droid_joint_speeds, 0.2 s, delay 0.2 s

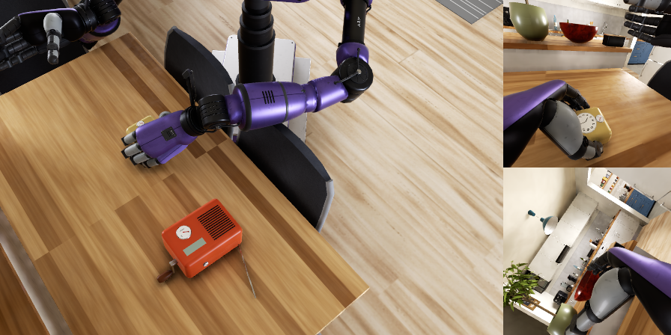R joints 27 42 -1 143 -22 -83 138, 741 -599 383, 99 2 14, 2 -100 1, 168, tips 26 -18 216, 37 182 218, 7 183 219, -22 184 213, -49 181 180. L joints 85 5 -75 74 92 -51 27, 735 -296 51, -47 -43 -77, -69 72 2, 105, tips 26 -17 217, 36 -148 219, 7 -148 219, -22 -147 212, -48 -148 191. Torso joints 247. Camera 1614 157 1330, -52 -6 -85, -12 99 0

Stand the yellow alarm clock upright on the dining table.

[0.00, 0.00, 0.00, -0.01, 0.00, 0.01, 0.00, 0.00, 0.000, 0.000, 0.000, 0.000, 0.000, 0.000, 0.000, 0.000, 0.000, 0.000, 0.000, 0.000, 0.000, 0.000, 0.000, 0.09, 0.00, 0.06, 0.02, 0.02, -0.09, 0.07, 0.47, 0.000, 0.000, 0.000, 0.000, 0.000, 0.000, 0.000, 0.000, 0.000, 0.000, 0.000, 0.000, 0.000, 0.000, 0.000, 0.001]
